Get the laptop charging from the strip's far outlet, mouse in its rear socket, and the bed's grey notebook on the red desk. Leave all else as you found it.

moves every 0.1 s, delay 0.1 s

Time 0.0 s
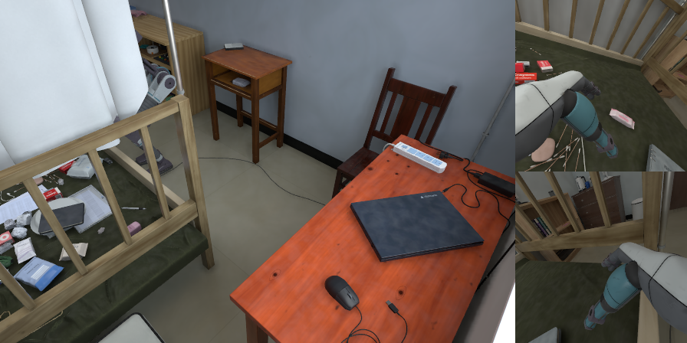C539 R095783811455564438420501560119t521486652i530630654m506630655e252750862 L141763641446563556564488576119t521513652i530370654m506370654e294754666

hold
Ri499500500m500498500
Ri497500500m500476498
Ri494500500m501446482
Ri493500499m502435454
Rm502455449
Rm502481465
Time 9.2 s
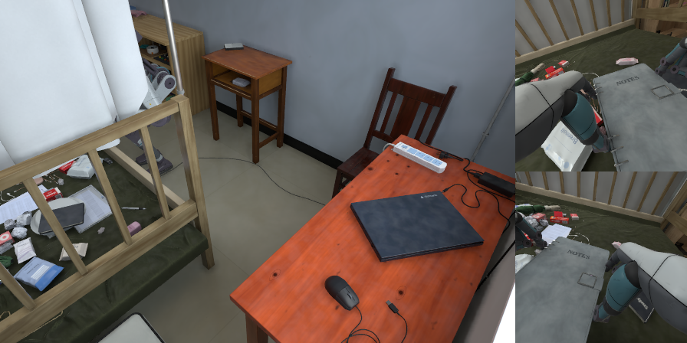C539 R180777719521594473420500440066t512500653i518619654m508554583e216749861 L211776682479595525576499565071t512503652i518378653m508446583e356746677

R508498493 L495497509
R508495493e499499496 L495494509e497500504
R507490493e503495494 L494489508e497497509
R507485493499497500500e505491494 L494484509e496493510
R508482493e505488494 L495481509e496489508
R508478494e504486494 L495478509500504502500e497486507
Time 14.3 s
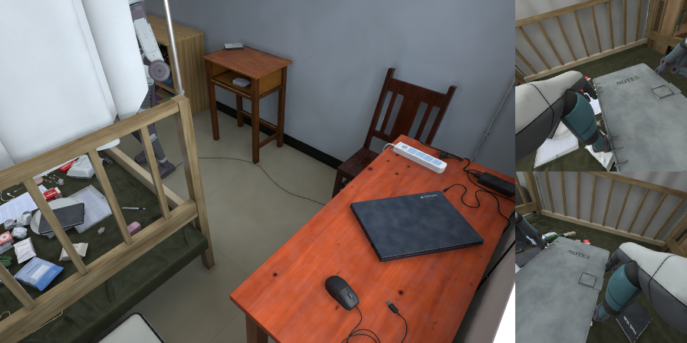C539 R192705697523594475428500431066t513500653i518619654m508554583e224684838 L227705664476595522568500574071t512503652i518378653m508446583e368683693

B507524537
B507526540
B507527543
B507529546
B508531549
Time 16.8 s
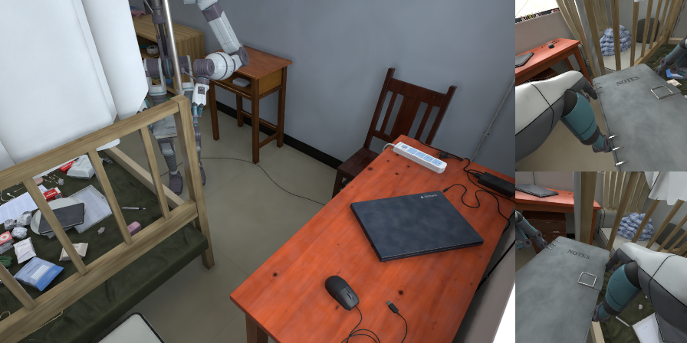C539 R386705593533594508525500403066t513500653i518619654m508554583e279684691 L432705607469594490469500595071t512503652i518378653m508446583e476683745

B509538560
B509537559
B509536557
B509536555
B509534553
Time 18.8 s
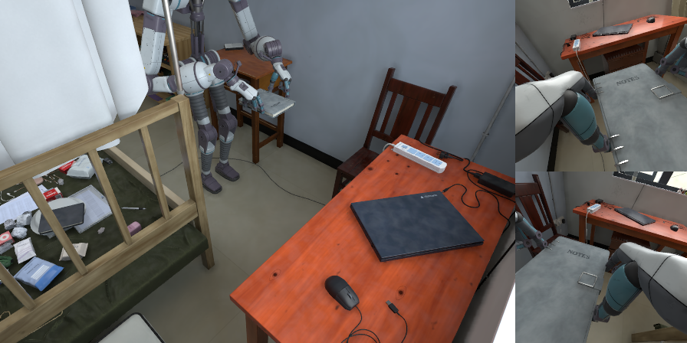C539 R500705631523594524572500431066t513500653i518619654m508554583e358684657 L532705667478594475424500565071t512503652i518378653m508446583e496683807

hold
hold
hold
hold
hold
R500500500500500500500 L500500500500500500500 B502500500
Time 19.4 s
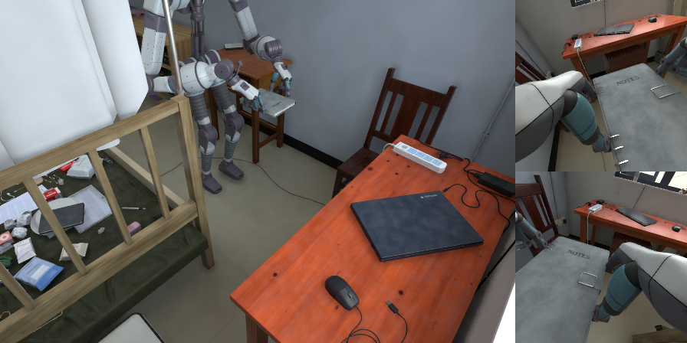C539 R501705631523594524573500431066t513500653i518619654m508554583e358684657 L532705668479594475423500564071t512503652i518378653m508446583e496683807

R500500500 L500500500 B511501500
B524503499
B538504498
Ri502497501 B549505497
B558506497
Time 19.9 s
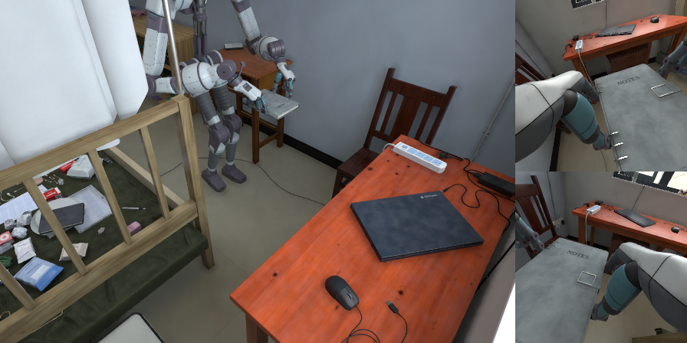C539 R508704624524594524572499431062t516502654i520614655m508554583e369684649 L541704662479595475423500564062t514499653i520387655m508446583e508683799

B563506497
B564506498
B563507498
B559506497
B552505497
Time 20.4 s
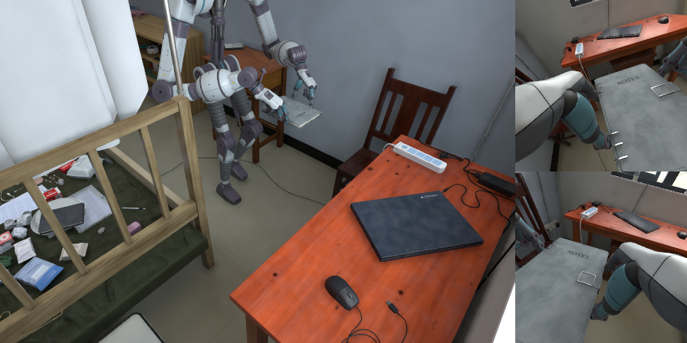C539 R535705603524594524572500430062t517502654i520614655m508554583e395684629 L567705640479595476424500565062t514499653i520387655m508446583e535682778

B541504498
B529503499
B516502499
B507501500
B508500500
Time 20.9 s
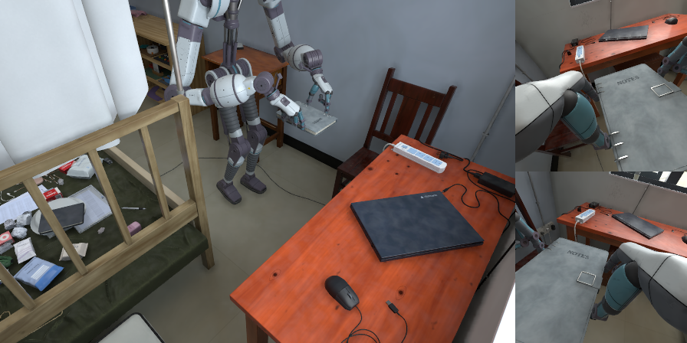C539 R548705592523594524571500430062t517502654i519614655m508554583e406684621 L581705629478595476425499566062t514499653i520387655m508446583e547682770

B516500500
B527501499
B538501499
B547501499
B554501499
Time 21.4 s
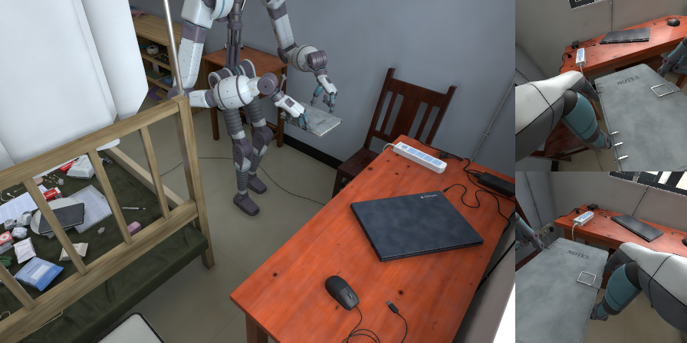C539 R556705584524594524571500430062t517502654i520614655m508554583e417684612 L589705621479595476425500566062t514499653i520387655m508446583e558682759

B559501499
B564501499
B568502499
B571502499
B572502498
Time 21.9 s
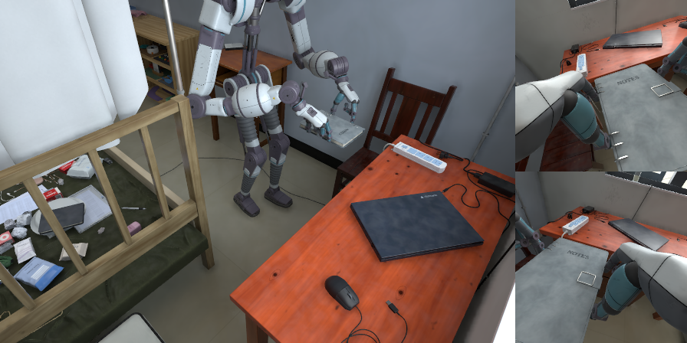C539 R580705562524594524571500429062t517502654i520614655m508554583e442684589 L613705599479595476425500566062t514499653i520387655m508446583e584682737

B571501498
B570501499
B567501499
B563502499
B558502499
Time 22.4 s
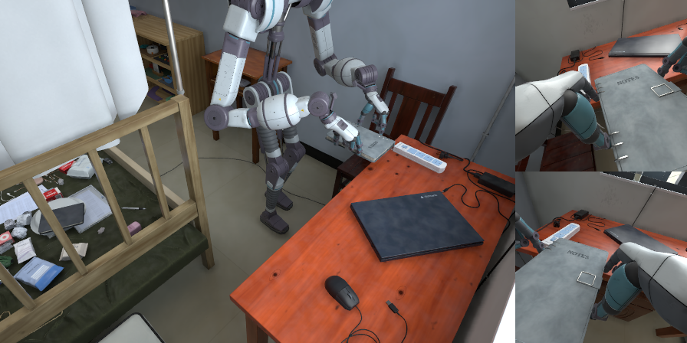C539 R607705537524594524570500429062t517502654i520614655m508554583e468684565 L640705573478595476425499567062t514499653i520387655m508446583e610682712

B552501499
B544501499
B535501499
B526500499
B517500500
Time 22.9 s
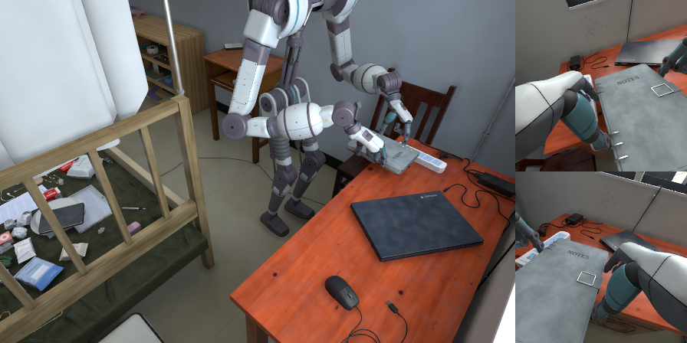C539 R624705520524594524570500429062t517502654i520614655m508554583e484684551 L658705557478595477426499567062t514499653i520387655m508446583e627682697

B508500500
B508497500
B517490500
B531482500
B543475500
